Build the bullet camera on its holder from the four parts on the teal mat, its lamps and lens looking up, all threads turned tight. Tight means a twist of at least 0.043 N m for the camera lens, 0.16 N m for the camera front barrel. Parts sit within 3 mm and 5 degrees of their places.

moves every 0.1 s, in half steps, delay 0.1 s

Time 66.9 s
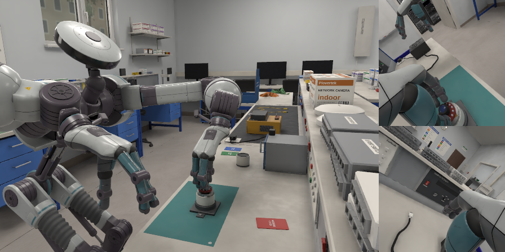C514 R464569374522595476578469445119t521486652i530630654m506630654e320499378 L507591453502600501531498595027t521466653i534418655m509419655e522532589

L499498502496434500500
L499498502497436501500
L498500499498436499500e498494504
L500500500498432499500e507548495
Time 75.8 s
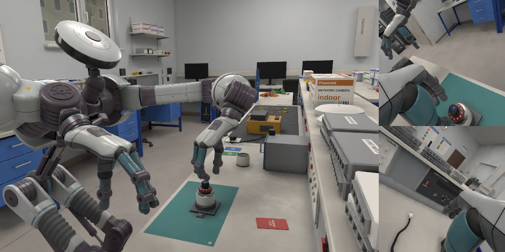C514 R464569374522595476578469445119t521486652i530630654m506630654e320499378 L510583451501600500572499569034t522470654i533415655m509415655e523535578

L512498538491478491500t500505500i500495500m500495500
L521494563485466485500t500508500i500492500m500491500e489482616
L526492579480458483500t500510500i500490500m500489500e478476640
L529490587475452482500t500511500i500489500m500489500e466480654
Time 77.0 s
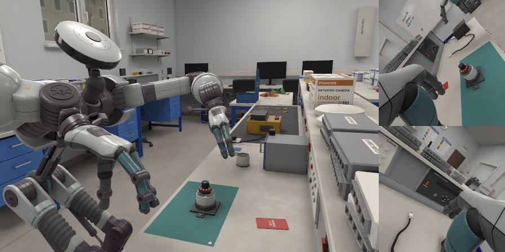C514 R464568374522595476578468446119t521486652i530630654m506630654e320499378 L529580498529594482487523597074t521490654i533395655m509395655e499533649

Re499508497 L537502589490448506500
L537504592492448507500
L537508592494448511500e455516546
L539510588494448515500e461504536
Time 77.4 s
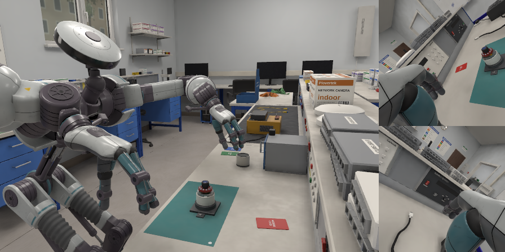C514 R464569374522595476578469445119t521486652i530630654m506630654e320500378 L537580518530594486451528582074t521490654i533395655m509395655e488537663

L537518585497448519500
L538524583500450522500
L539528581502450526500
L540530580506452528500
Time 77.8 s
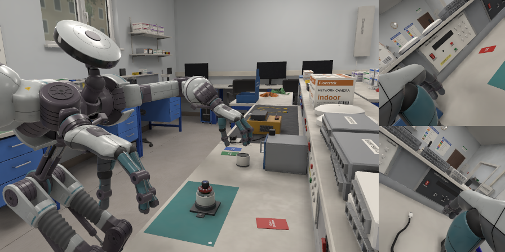C514 R464568374522595476578469445119t521486652i530630654m506630654e320500377 L544584534522597491424523561074t521490654i533395655m509395655e483538668

L538528574507454526500e500492500
L528522558507464522500
L520516540506474514500
L509508521505486507500
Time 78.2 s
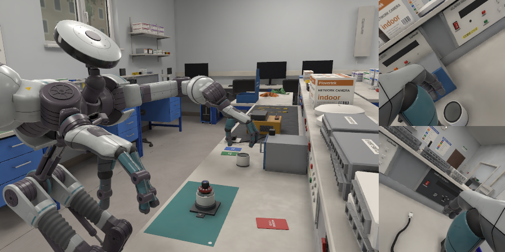C514 R464568374522595476578469445119t521486652i530630654m506630654e320500377 L551590551504600498405504531074t521490654i533395655m509395655e481538669

L503502506
L500500500502500501500
hold
L500502496
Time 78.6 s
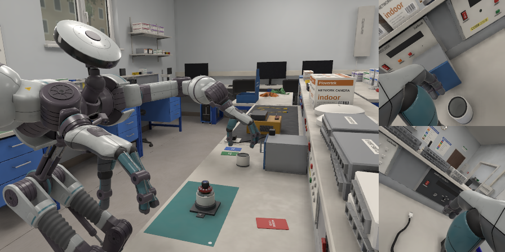C514 R464568374522595476578469445119t521486652i530630654m506630654e320500377 L552590553502600499404502527074t521490654i533395655m509395655e482538669

L503508481
L506518467
L506530467
L504540475
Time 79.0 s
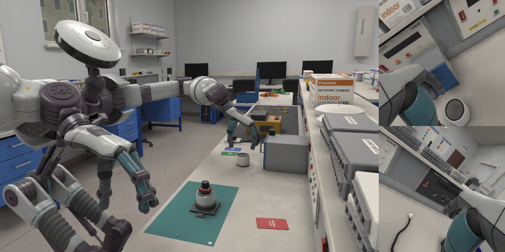C514 R464568374522595476578469445119t521486652i530630654m506630654e320500377 L552592549502600499404502527074t521490654i533395655m509395655e485538666

L502540488
L499536497t500498500m500502500e505506496
L499528502t500496500i500503500m500504500
L500522500m500503500
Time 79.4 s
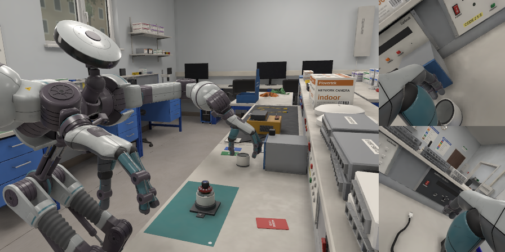C514 R464569374522595476578469445119t521486652i530630654m506630654e320500377 L553600546501600500404501527074t521490654i533395655m509395655e488541663

L500512500
Li500499499m500502499
Lt500494499i500501499m500504499
Lt500501500i500500499m500501500
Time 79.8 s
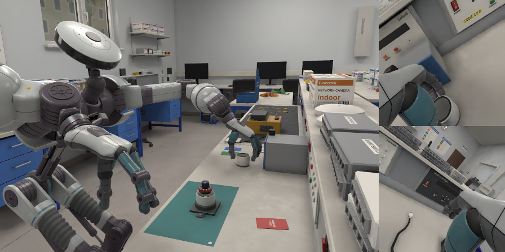C514 R464568374522595476578469445119t521486652i530630654m506630654e320500378 L553603546501600500404502527068t522486654i533398655m509398655e488541663

Lt500496500i500503500m500502500
Lt500499500m500502500
Lt500496500i500505500m500505500
Lt500496500i500505500
Lt500496500i500505500m500504500
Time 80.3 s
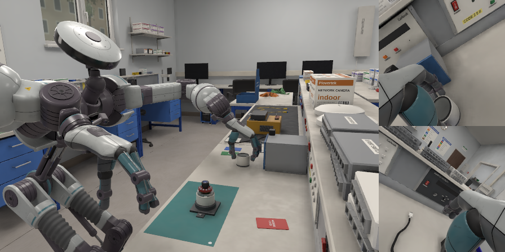C514 R464568374522595476578469445119t521486652i530630654m506630654e320500378 L553603546502600500404502527060t522482653i533401654m509403654e488541663

Lt500496500i500505500m500505500
Lt500496500i500505500
Lt499500500i501500500m500500501
Lt500493499i500502500m500502499
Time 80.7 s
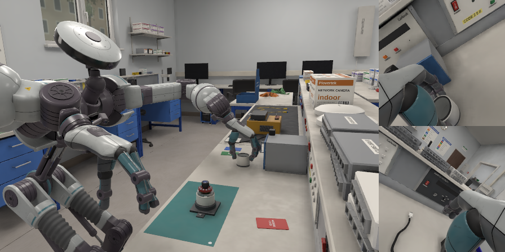C514 R464568374522595476578469445119t521486652i530630654m506630654e320500378 L553603546502600500404502527052t522480654i533406654m509407654e488541663

Lt501486497i500505499m500505498
Lt501482497i499508499m500508498
hold
Lt501483498i499510499m500509498
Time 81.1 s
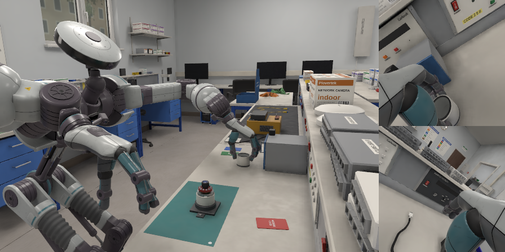C514 R464568374522595476578469445119t521486652i530630654m506630654e320500378 L553603546502600500404502527050t522477653i534406654m509407654e488541663

hold
hold
L500486500
L500468500
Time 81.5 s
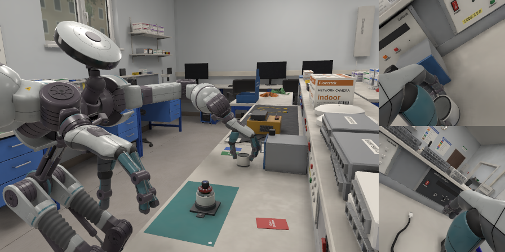C514 R464568374522595476578469445119t521486652i530630654m506630654e320500378 L553603546501600500404502527050t521477653i534407655m509408654e488541663

L497448496501498498500
L491438486499494497500
L478436461493484487500e518478478
L464442436489474478500e536480462
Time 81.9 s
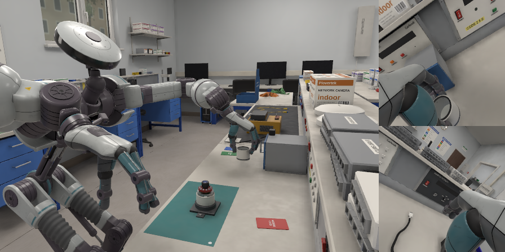C514 R464568374522595476578469445119t521486652i530630654m506630654e320500377 L552592544504600499403504524050t521477653i534407655m509408654e489538662

L455448418486470475500e554484440
L449456412485466476500t502482497e569486416
L450456406482464479500e576480398
L449468403481464485500e580484377
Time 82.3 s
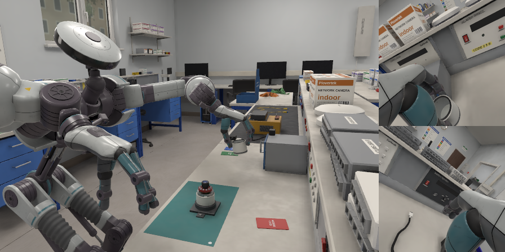C514 R464568374521595476578469445119t521486652i530630654m506630654e320500377 L544582529521597491402521503050t521477653i534407655m509408654e498535651

L449480399483464493500e582492353
L448488396484462501500e577494341
L448494393483462507500e561466340
L448498393484462510500e544434335
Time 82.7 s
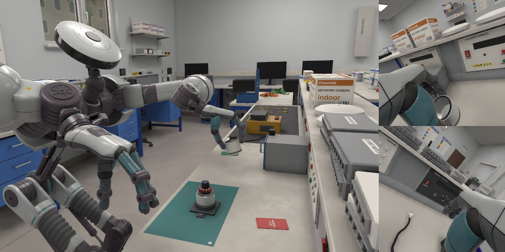C514 R464569374521595476578469445119t521486652i530630654m506630654e321500377 L533576508530594483407525473050t522477653i534407655m509408654e514533623

Re499500502 L449498394486462513500e525414337
L449500394490462515500e509410337
L451498395494462520500e492406340
L452500398501462523500e478412344
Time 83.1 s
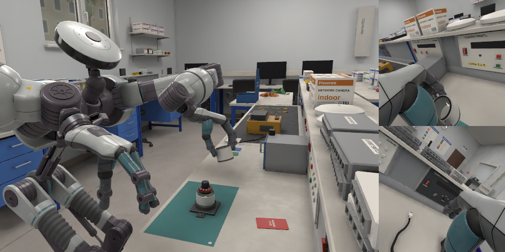C514 R464568374521595476578469445119t521486652i530630654m506630654e321500377 L522576485527594480417512446050t522477653i534407655m509408654e520517588

L456494400508464527500e461410346
L457492401513464527500e448412350
L459498406516466526500e442432357
L464512418516470524500t503482497e445460369
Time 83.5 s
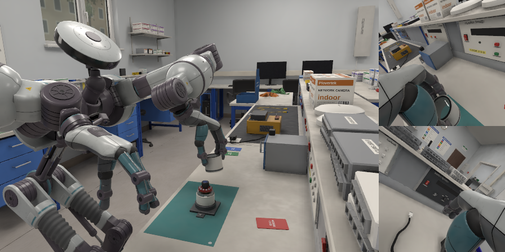C514 R464568374521595476578469445119t521486652i530630654m506630654e321500377 L510576462512599492437502422050t522477653i534407655m509408654e508495547

L480536449510482516500e461482412
L494548481503494506500e486504459
L500534500e502514488
L501512503e504508500
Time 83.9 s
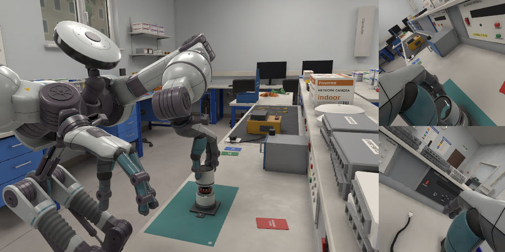C514 R464569374521595476578469445119t521486652i530630654m506630654e320500377 L505583453503600500446502416050t523477653i534407655m509408654e503494535

Le501498503
hold
L500502500
L498510499502500496500e502512492
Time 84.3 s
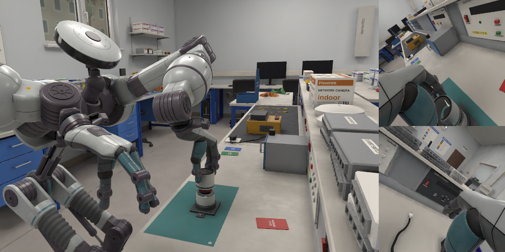C514 R464568374522595476578469445119t521486652i530630654m506630654e320500377 L505584453503600500446501416050t523477653i534407655m509408654e503494535

L496516498505500494500e503524481
L494518495508500493500e502530474
L495514493508500493500e501528476
L497512494e504526484
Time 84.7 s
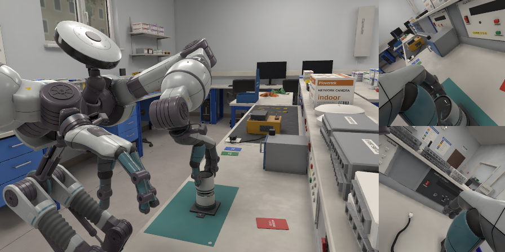C514 R464568374522595476578469445119t521486652i530630654m506630654e320500377 L505587453506600503446506416050t523477653i534407655m509408654e504498532

L501508498e510526498
L503504504e511520506
L502504505e504506505
L503504506499500502500e498490504
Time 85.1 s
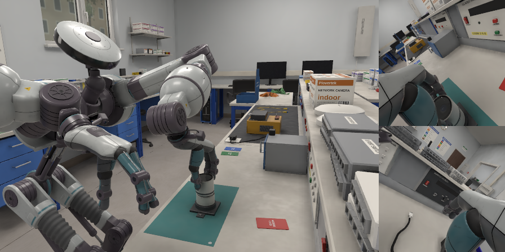C514 R464568374522595476578469445119t521486652i530630654m506630654e320500378 L505589452508600505446509416049t523478653i534407655m509408654e506503531

L503502506496500503500e496482507
L503500504494500503500e496478512
L502502505493500505500e499482515
L503504504493500505500
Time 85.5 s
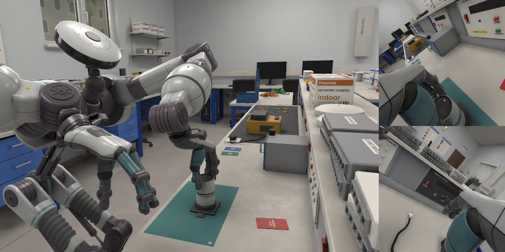C514 R464569374522595476578469445119t521486652i530630654m506630654e320500377 L505589453506600502446505416049t523477653i534407655m509408654e505500533

L501504503494500503500
L500504500496500503500
L500504500t500482497
hold
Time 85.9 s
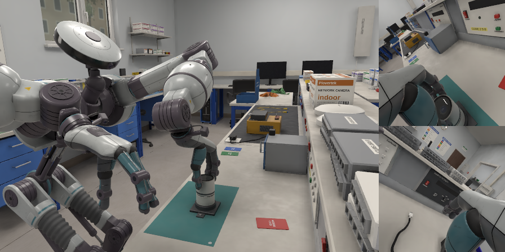C514 R464568374522595476578469445119t521486652i530630654m506630654e320500378 L506590453504600498446501416049t523477653i534407655m509408654e506500536

hold
L502504501500542500500
L502504501500586500500e509476552
L503504504500606500500
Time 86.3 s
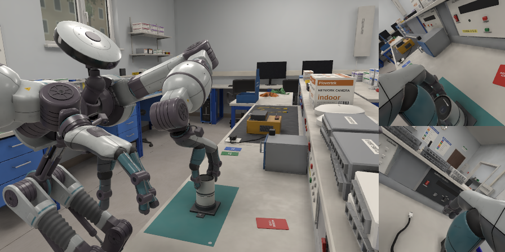C514 R464569374522595476578469445119t521486652i530630654m506630654e320500378 L506590453503600498423501436049t522477653i534407655m509408654e507497540

L501504503499608502500e533512596
L504504502497608501500
L504504500497608501500
L502502501497606501500e524522619
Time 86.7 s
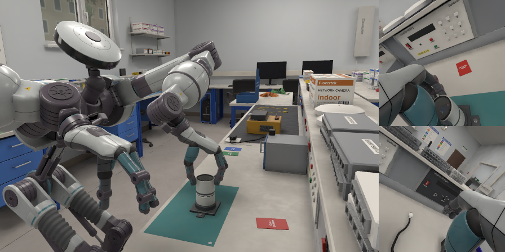C514 R464568374522595476578468446119t521486652i530630654m506630654e320500378 L506590454501600498400501510049t522478653i534407655m509408654e513499561

L503502499497606501500e517522618
L503504499497600501500
L503502499497594501500e510534589
L503502499497584501500
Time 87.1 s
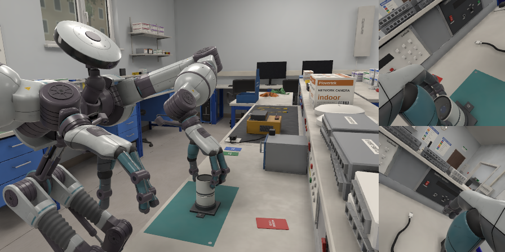C514 R464568374522595476578469446119t521486652i530630654m506630654e320500378 L507590453501600499433501574049t522478653i534407655m509408654e516504582

L501502498498572504500e503520549
L501502498498566504500
L502502496499564502500
L501502498499562502500
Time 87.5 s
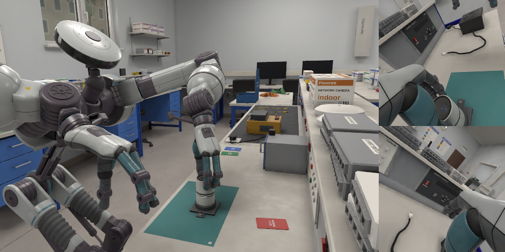C514 R464568374522595476578469445119t521486652i530630654m506630654e320500377 L507590453500600500472500596049t522477653i534407655m509408654e517507589

L502502496499560502500e516564508
L502502496499558502500e520594504
L502504496500562500500
L500504496502566501500
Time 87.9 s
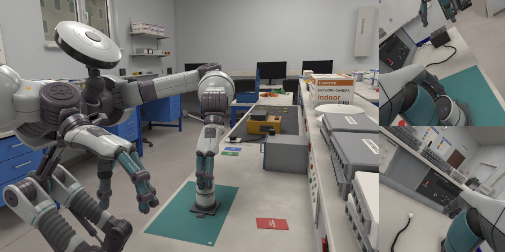C514 R464569374522595476578469445119t521486652i530630654m506630654e320500377 L507590453500600500516500599049t522478653i534407655m509409654e520520591

L500504496502570501500e512564456
L499504497502578501500
L497504496502588501500e507552418
L497504496504598500500
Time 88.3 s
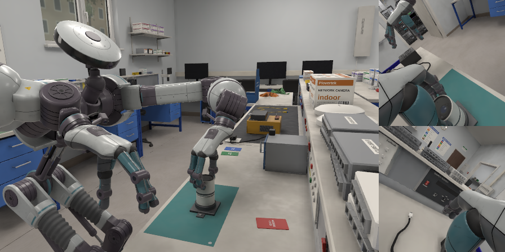C514 R464568374522595476578469445119t521486652i530630654m506630654e320500377 L507590453500600500566500575049t523478653i534407655m509409654e522535584

L497504496504604500500e496526387
L497504496503584499500t500491499i499505499m500504499
L497504496503548499500t500501500i500501500m500501500
L499504497504518500500i500499500m500499500
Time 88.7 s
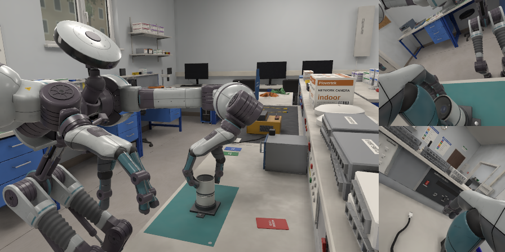C514 R464569374521595476578469445119t521486652i530630654m506630654e320500377 L506590452501600500598499520050t524478654i534407655m509409654e522542564

Lt499500500
L500504500503502499500t499500500i500499500m500498500
Li500499500m500498500
L500500500501500498500t499504500i500495500m500494500
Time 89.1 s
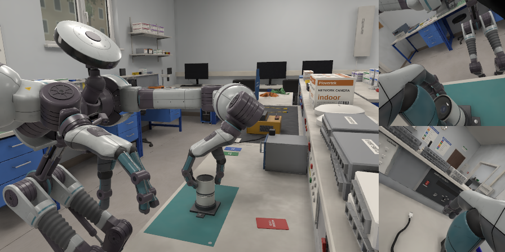C514 R464569374522595476578469445119t521486652i530630654m506630654e320500377 L506590452501600502599499516054t523481654i534406655m509407654e522542561

Lt499508499i499491500m500492500
Lt498507499i499493500
Lt499503500
hold
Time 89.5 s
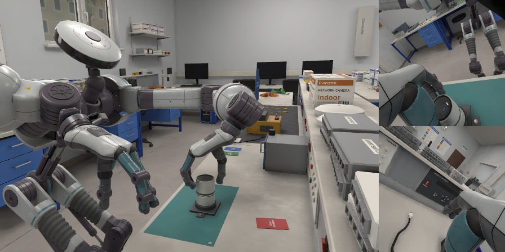C514 R464568374522595476578469445119t521486652i530630654m506630654e320500377 L506590452501600502599498516069t522487653i533398655m509399654e522542561

L500500500498476499500t500498500m500499500e504492527
L499500502496434498500
L502498505494406499500e507482607
L503496506494398499500
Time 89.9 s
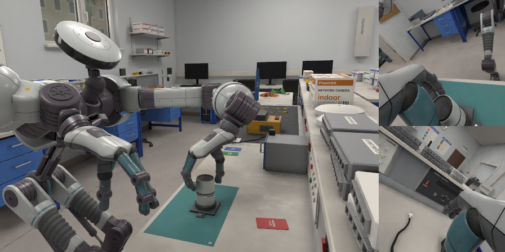C514 R464569374522595476578469445119t521486652i530630654m506630654e320500378 L506591452502600502589497545067t522486653i533398655m509398654e522541567

L503494504496404500500i500501500e495452595
L500498500495416502500
L500498500495424502500e489438555
L499500502497430501500
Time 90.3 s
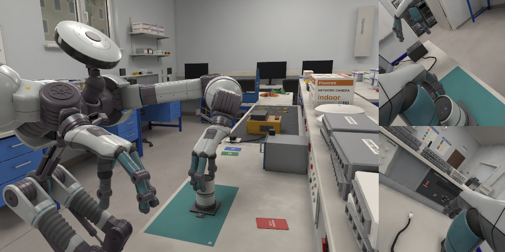C514 R464569374522595476578469445119t521486652i530630654m506630654e320500378 L507590452501600501535499594067t522486653i533399655m509398654e521528588

L501496503497434501500
L501498503496438500500
L499500502496440498500
L499500502498438499500e498492499
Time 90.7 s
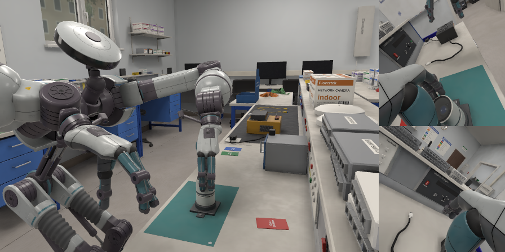C514 R464568374522595476578469445119t521486652i530630654m506630654e320500378 L507590453501600500489500599067t522486653i533399655m509398654e519515591

L500498500500434500500e505516487
L502500501500430500500
L502500501499424497500
L500500500499418497500e499480438
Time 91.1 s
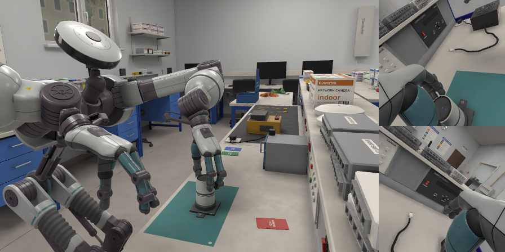C514 R464569374521595476578469445119t521486652i530630654m506630654e320500377 L507590453500600500447500585067t522486653i533399655m509398654e519516589

L498500499501410498500
L498498499503400499500e493474397
L498500499504394497500e488476381
L498500499504392497500e485484382
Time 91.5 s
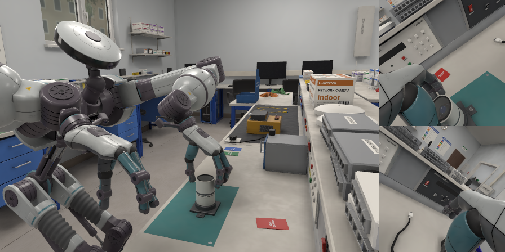C514 R464569374521595476578469445119t521486652i530630654m506630654e320500377 L507590453500600498405500532067t522486653i533399655m509398654e519513574

L498500499504392497500
L498500499504392497500e472482386
L498500499504392497500t500497500i500502500m500502500e460452395
L496498498504392500500t500495500i500505500m500505500e450438401
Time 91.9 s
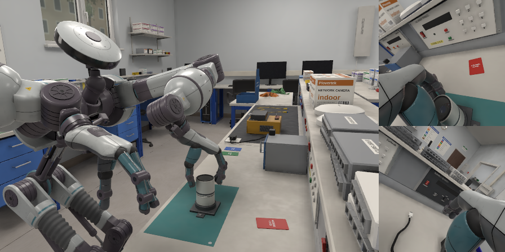C514 R464569374521595476578469445119t521486652i530630654m506630654e320500377 L506590453501600498411500454067t522485653i533399655m509398654e515511551

L496498498504406500500e450438419
L501496498503444499500t500496500i500505500m500505500e466458453
Lt499496500i500505500m500505500
L501500503i500505500
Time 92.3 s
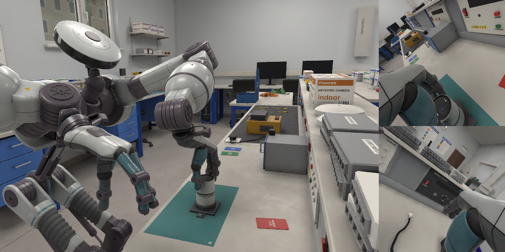C514 R464569374521595476578469445119t521486652i530630654m506630654e320500377 L506590453502600499447500415056t522481653i533404655m509404654e506500536

Lt500497500i500505500m500504500
Lt500501500i501500500m500504500
L500502500500512500500m500504500
L500502500500552500500t500498500i500503499m500501500
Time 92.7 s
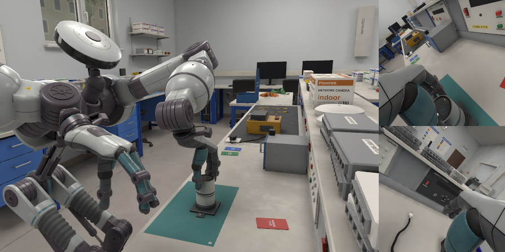C514 R464569374522595476578469445119t521486652i530630654m506630654e320500377 L506590453501600499447500415053t522480653i534406655m509408654e506500535

L502500501500588500500t500490499i499507499m500502499
L502500501500602500500t501484498i499509499m500506499
L502500501498604499500t501481497i499510498m500508498e529510587
L503500499498606499500i499511498m500509498e539534606
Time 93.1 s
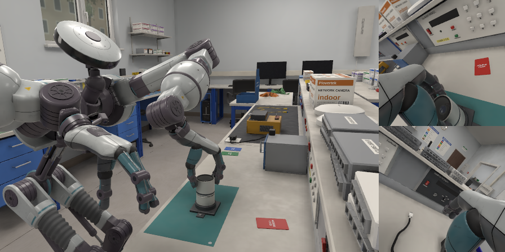C514 R464568374522595476578469446119t521486652i530630654m506630654e320500378 L506590453501600500407501463050t522478653i534408655m509408654e508497544

L503500499498606499500
L503500499497604501500e524522614
L501500498497602501500e516516615
L501500498497600501500
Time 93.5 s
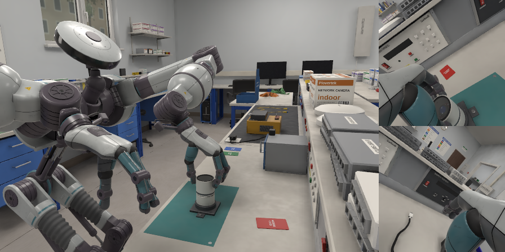C514 R464568374522595476578468446119t521486652i530630654m506630654e320500378 L507590453502600501408501538049t521479653i534408654m509409654e515502566

L501500498496596503500e510530600
L501498498496584503500
L501498498496570503500
L501500498498566504500e503518538
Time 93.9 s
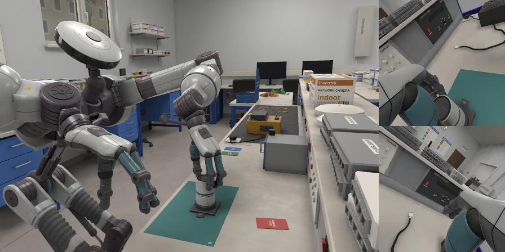C514 R464568374522595476578469445119t521486652i530630654m506630654e320500378 L507590453502600501456500590049t521479653i534409654m509409654e517508587

L501500498499564502500
L501498498497560501500
L501498498497558501500e514562512
L499500497499560502500e521602507
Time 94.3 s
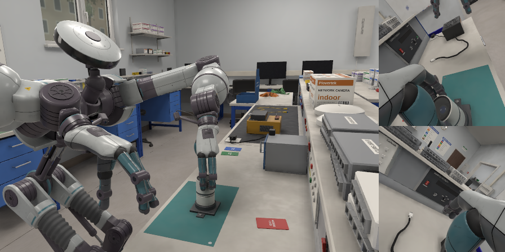C514 R464568374522595476578469445119t521486652i530630654m506630654e320500377 L507591453502600500495500600049t521479653i534409654m509409654e518512590

L501500498501564503500
L501500498501568503500t502481497
L499500497502572501500
L498500499502580501500
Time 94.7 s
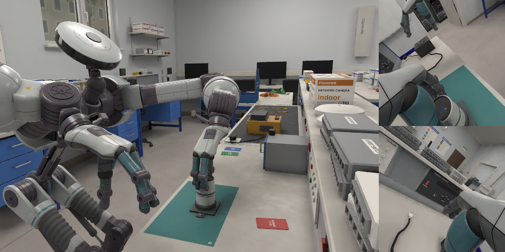C514 R464568374522595476578469445119t521486652i530630654m506630654e320500378 L507591453502600500543500590049t522479653i534409654m509410654e522531589

L498502499502590501500e505550421
L498502499502598501500
L496500498503596499500t501486498i499507499m500506498e497520399
L498500499504566500500t500495500i500503500m500502500
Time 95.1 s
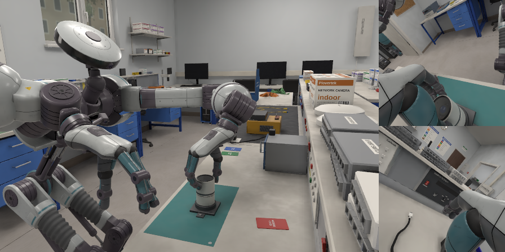C514 R464568374521595476578469445119t521486652i530630654m506630654e320500377 L506591452501600498590500544049t522479653i534409654m509410654e523542574

L499500497504530500500t500501500i500499500m500499500
L500500500503510499500
Lt499500500i500499500m500499500
Lt499500500i500499500m500499500
